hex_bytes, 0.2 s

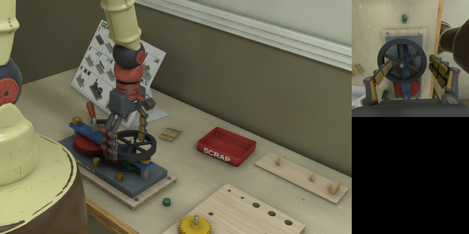R -84 689 1055, 0 100 -1, -63 0 -77, 112. Base. Camera 823, 4 48 87, 100 -8 0

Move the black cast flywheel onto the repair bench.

8037FB80480080080065C800800800
